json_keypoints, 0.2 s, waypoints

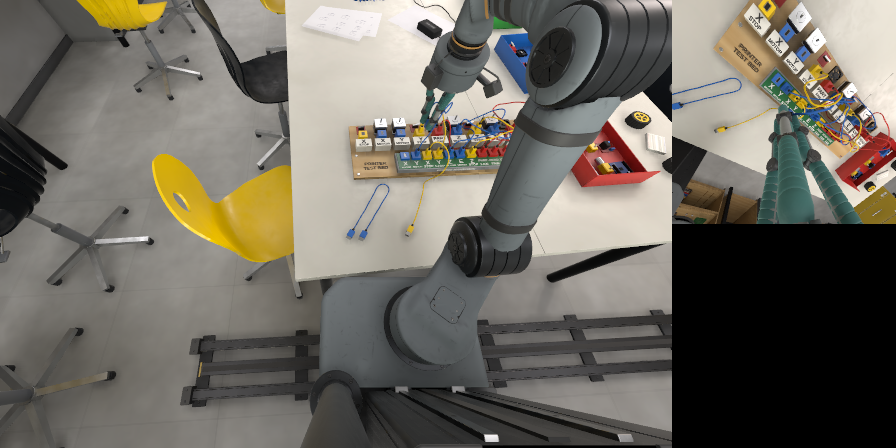R 550 -72 210, 14 0 -99, 99 2 14, 12. Base. Head 0 63. Camera 3 169 699, 45 0 -89, 0 -100 0
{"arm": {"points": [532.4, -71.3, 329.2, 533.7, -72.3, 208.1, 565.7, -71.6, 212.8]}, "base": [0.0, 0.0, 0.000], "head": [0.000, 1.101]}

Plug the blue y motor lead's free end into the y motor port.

{"arm": {"points": [556.1, -64.8, 314.7, 583.0, -65.3, 197.3, 602.4, -64.6, 203.5]}}
